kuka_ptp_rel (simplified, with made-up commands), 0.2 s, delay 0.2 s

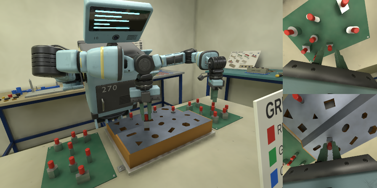R joints 130 14 -100 91 -76 83 -83, 489 -14 125, 0 1 -100, 38 93 0, 15. L joints 143 78 -121 105 -86 85 -105, 439 470 78, 0 0 -100, -77 64 0, 34. Torso joints 416. Base. Camera 945 -258 378, -85 43 -29, 47 88 -7

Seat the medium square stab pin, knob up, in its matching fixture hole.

R: PTP_REL {A1 -0.17, A2 0.12, A3 -0.10, A4 0.08, A5 -0.19, A6 -0.13, A7 -0.28}
R: GRIP(11.1)
L: PTP_REL {A1 -0.30, A2 -0.09, A3 -0.07, A4 -0.29, A5 -0.07, A6 -0.33, A7 -0.21}
